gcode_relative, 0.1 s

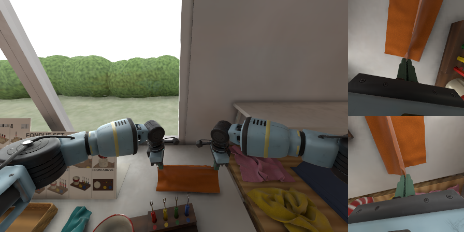R 562 -201 100, 2 -7 -100, 100 -2 2, 2. L 567 62 99, 1 -9 -100, -100 2 -1, 2. Base. Head 0 29. Camera 192 0 577, 88 0 -48, 0 -100 0

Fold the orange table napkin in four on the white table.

T1 G91 G1 X6.9 Y-0.5 Z-6.8 A0.0 B0.7 C0.1 S0.3
T2 G91 G1 X8.3 Y-0.9 Z-7.2 A0.2 B0.7 C0.0 S0.0
